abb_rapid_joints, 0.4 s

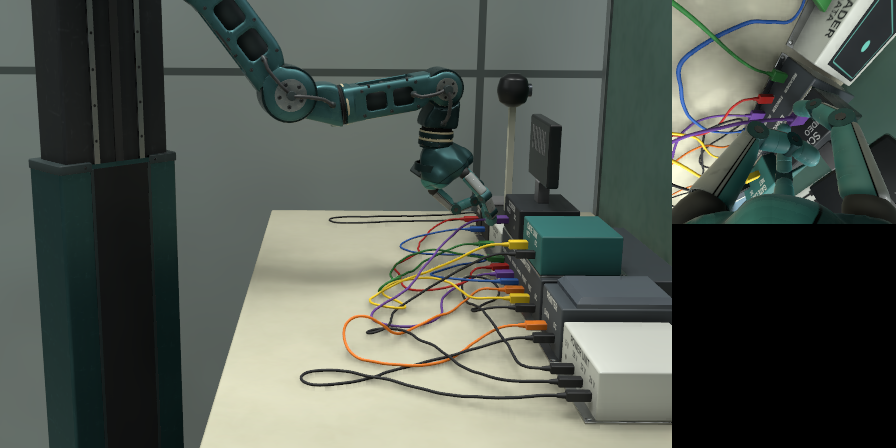R joints -57 28 71 1 -103 12, 383 441 104, 42 42 -81, 57 57 59, 31, tips 0 29 106, 18 11 153, -18 10 153. Torso joints 825. Base. Camera 1367 -895 480, -69 69 -23, 70 71 1
MoveAbsJ [-57.2,28.4,70.5,0.9,-102.5,12.2], vmax, fine, tool0;
g_MoveTo 31.0;
Set_thumb [0.0,29.2,106.4];
Set_index [18.5,10.7,152.9];
Set_middle [-18.1,10.4,152.7];
Set_torso [825.3];
Set_base [0.0,0.0,0.0];

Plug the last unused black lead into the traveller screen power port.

MoveAbsJ [-57.3,27.3,75.8,0.9,-106.7,12.4], vmax, fine, tool0;
g_MoveTo 28.7;
Set_index [17.0,9.7,152.6];
Set_middle [-15.9,9.4,151.7];
Set_base [0.1,0.0,0.0];
